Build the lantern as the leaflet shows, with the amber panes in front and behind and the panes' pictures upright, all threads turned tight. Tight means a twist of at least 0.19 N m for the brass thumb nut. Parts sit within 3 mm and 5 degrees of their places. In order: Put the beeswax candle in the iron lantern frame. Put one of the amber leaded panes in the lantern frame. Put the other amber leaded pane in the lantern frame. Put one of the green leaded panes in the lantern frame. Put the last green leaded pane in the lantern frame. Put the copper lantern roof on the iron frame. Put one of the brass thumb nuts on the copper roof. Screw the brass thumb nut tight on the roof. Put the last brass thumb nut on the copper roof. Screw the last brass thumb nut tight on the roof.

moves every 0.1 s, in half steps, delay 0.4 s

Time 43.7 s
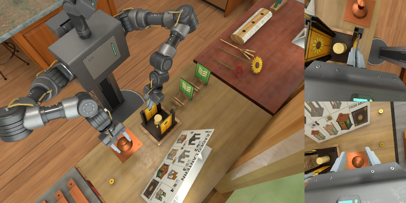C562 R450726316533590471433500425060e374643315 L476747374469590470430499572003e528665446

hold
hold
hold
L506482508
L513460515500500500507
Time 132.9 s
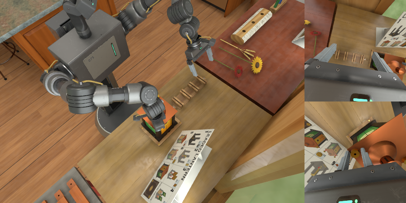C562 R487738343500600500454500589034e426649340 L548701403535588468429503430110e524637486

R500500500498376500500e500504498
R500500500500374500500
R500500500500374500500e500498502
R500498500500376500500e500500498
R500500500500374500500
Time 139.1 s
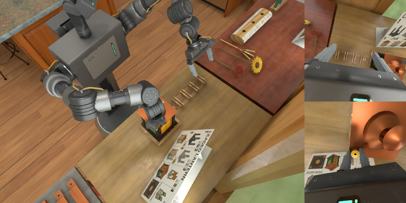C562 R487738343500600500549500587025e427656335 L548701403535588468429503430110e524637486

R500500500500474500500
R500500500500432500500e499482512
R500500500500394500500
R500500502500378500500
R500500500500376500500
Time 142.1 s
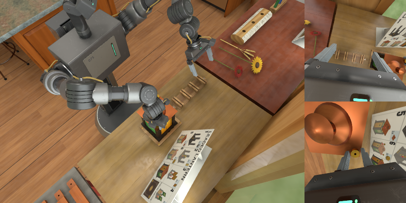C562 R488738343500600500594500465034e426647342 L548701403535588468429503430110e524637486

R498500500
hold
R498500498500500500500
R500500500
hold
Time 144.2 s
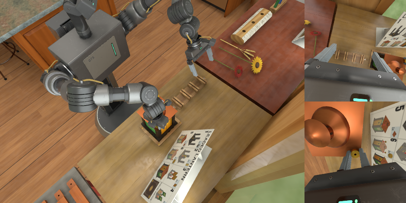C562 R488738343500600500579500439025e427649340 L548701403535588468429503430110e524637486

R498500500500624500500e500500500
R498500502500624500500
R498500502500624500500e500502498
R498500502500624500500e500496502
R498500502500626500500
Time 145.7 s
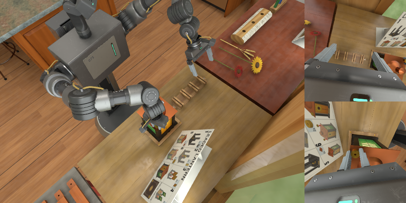C562 R488738343500600500416500554025e427654336 L548701403535588468429503430110e524637486

R500500500500626498500
R500500500500618498510e499502496
R500500500500580500509
hold
hold
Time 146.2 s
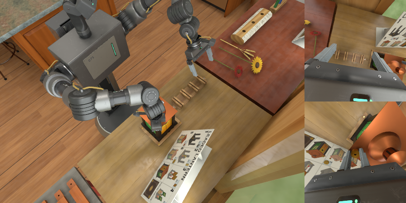C562 R487739343500600500501500600025e427655336 L548701403535588468429503430110e524637486

R500500500500492500500
R500500500500454500500e496486507
R500500500500412500500
R500498500500384500500
R500498502500376500500e496472518
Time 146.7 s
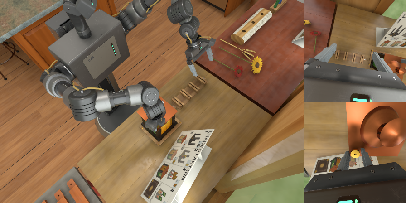C562 R488739343500600500554500584034e427655336 L548701403535588468429503430110e524637486

R500500500500376500500
R498500500500376500500
R498500500500376500500
R500498500500374500500e498488510
R500498502500374500500e499496504
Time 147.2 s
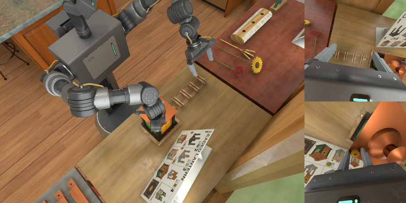C562 R488739343500600500490500600034e427651338 L548701403535588468429503430110e524637486

R500498500500376500500e500504498
R500500500500376500500
R500500500500374500500e502500502
R498500500500374500500e500502498
R500500500500376500500
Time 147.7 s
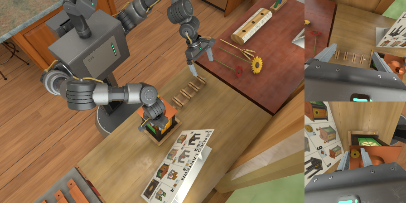C562 R487738343500600500410499544034e426647341 L548701403535588468429503430110e524637486

R500500498500376500500e500498502
R500500500500374500500e500500500
R500500500500374500500
R500500500500374500500e500498502
R500500500500376500500e498502498
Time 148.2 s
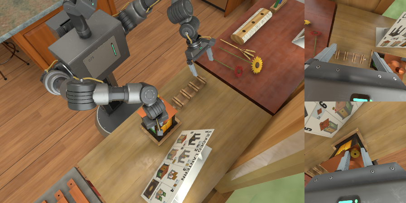C562 R487739343499600500416500446034e427648341 L548701403535588468429503430110e524637486

R498500500500376500500e499504496
R500500500500374500500e498500500
R500498500500374500500e498500498
R500500502500376500500
R500500500500376500500e498498500
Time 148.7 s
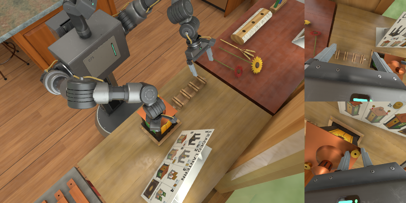C562 R487739343499600500502500400034e427647342 L548701403535588468429503430110e524637486

R500500500500374500500e498502498
R500500500500374500500
R500500500500374500500
R498500500500382500500
R500498500500420500500
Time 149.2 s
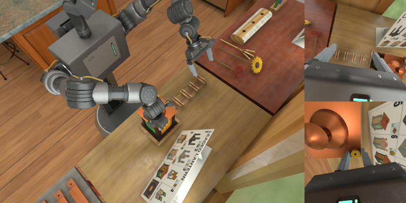C562 R487739343500600499586500449034e426647342 L548701403535588468429503430110e524637486

R500498502500464500500
hold
hold
hold
hold
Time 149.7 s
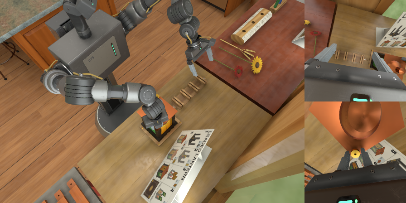C562 R487739343500600500592500539034e426644344 L548701403535588468429503430110e524637486

R498498500
R498496498500500502466
hold
hold
hold
hold
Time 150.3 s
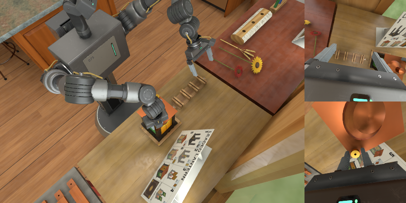C562 R487738343500600500591500542034e426644345 L548701403535588468429503430110e524637486

hold
R498500500500508500500
R498500500500546500500
R498500500500588500500
R498500500500616500500
R498500500500624500500
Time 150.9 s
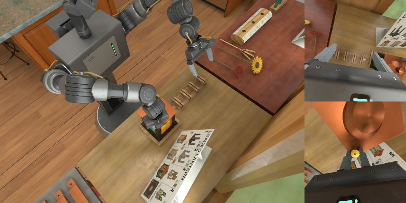C562 R488738343500600500591500542025e426644345 L548701403535588468429503430110e524637486

R500500500500626500500
R500500500500626498500
R500500500500626498500
R500500500500626498500
R500500500500624498500
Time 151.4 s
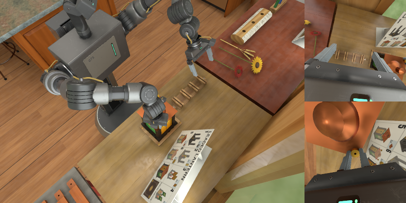C562 R488738343499600500595501468025e426647342 L548701403535588468429503430110e524637486

R500500500500626498500e500512490
R500500500500626500500e498502498
R500500500500626500500e498500500
R500500500500626500500e498498500
R500500500500626500500e498502498
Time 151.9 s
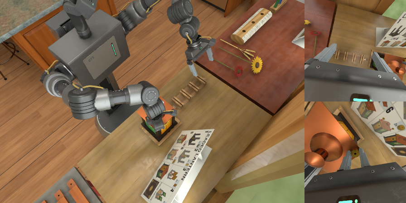C562 R488738343500600500522500402025e427654337 L548701403535588468429503430110e524637486

R500500500500624500500e498498500
R500500500500626500500e498504498
R498500500500626498500e498500498
R498500500500624498500e498500498
R498500500500626498500e498500498
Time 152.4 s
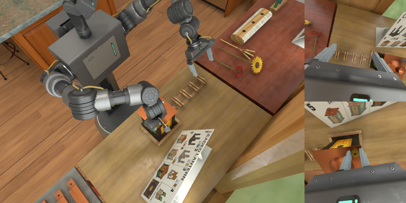C562 R488738343500600500428500431025e427654336 L548701403535588468429503430110e524637486

R498500500500626498500e500498500
R498500500500626498500e500502498
R498502500500624498500e500500498
R498502500500624498500e500498500
R498502500500626500500e500500500
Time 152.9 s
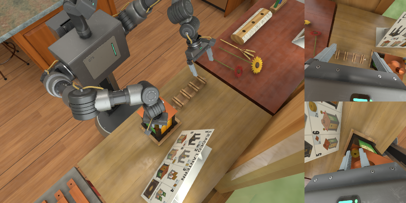C562 R488738343500600500403500526025e427654336 L548701403535588468429503430110e524637486

R498502500500626500500e500500500
R498502500500626500500e500502498
R498502500500624500500e500500500
R498502500500618500510
R498502500500582500500
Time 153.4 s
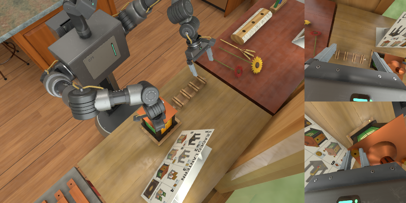C562 R488738343500600500472500596025e427654336 L548701403535588468429503430110e524637486

hold
hold
R500498502500492500500
R500498502500456500500
R500500500500416500500e495478511
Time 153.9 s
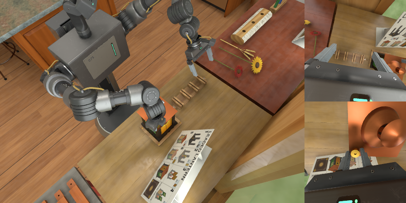C562 R488738343500600500554501584035e427656336 L548701403535588468429503430110e524637486

R500500500500388500500
R500498500500380500500
R500498500500378500500
R500500500500378500500e496472520
R500500500500380500500
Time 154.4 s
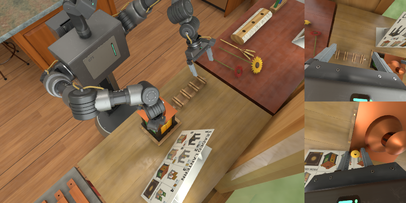C562 R487739343500600500524500597035e427654336 L548701403535588468429503430110e524637486

R500500500500380500500e497482514
R500500500500382500500
R498500500500380500500e498498500
R500498500500382500500e498500498
R500500500500380500500e499504496
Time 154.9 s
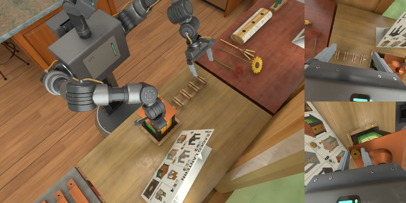C562 R488738343500600500432500573035e426648341 L548701403535588468429503430110e524637486

R500500500500380500500e500504498
R500500502500378500500e498502498
R500500500500382500500
R500500500498380500500e500498502
R498500500498380500500e498502498
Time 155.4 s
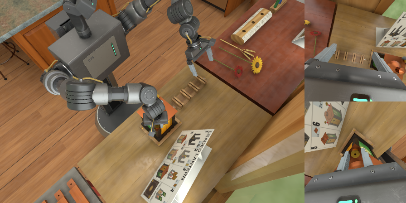C562 R488738343500600500401500484035e426647341 L548701403535588468429503430110e524637486

R498500500500380500500
R500498500500378500500e500500500
R500498500500378500500
R500500500500380500500e500502498
R500500500500382500500e500502498
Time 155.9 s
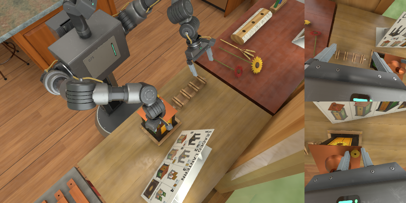C562 R487739343500600500458500409035e426647341 L548701403535588468429503430110e524637486

R500500500500382500500e501504496
R500500500500388500500e500502500
R500500500500424500500
R500500500500464500500
hold
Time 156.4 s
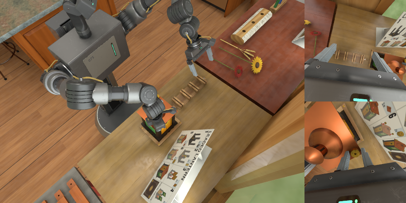C562 R487738343500600500552500415035e426647342 L548701403535588468429503430110e524637486

hold
hold
R500500502
R500498502500502500465
hold
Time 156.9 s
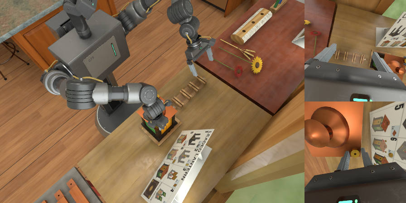C562 R488738343500600500584500445035e426647342 L548701403535588468429503430110e524637486

R500498502500500500500
hold
R500498502500506500500
R500498502500542500500
R500498502500584500500
R500498502500612500500
R500498502500618500500
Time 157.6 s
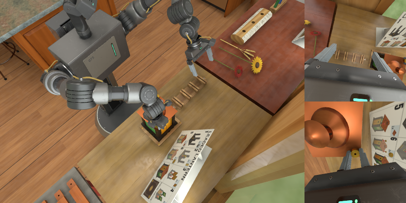C562 R488738343500600500583500445024e426647342 L548701403535588468429503430110e524637486

R500498502500620498500
R500498502500622498500
R500498502500620498500e501516486
R500498502500620500500e501508494
R500498502500618500500e500502498
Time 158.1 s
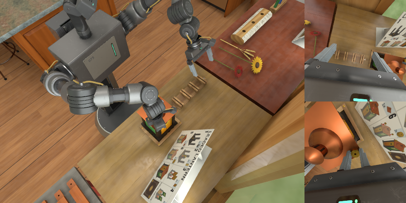C562 R488738343500600500535500406024e427651339 L548701403535588468429503430110e524637486

R500498502500618500500e498504498
R500498502500618498500e498498500
R500498502500620498500e498498500
R500498502500618498500e498496502
R500498502502620498500e498502498
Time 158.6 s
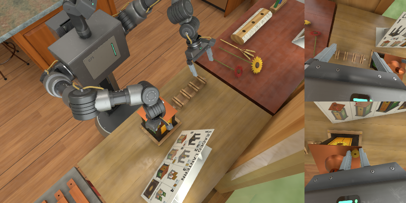C562 R488738343500600500442500419024e427654336 L548701403535588468429503430110e524637486

R500498502502618498500e498500498
R500498502502620498500e498498498
R500498502500618500500e500500500
R500498500500620500500e500500500
R498498500500620500500e500502498
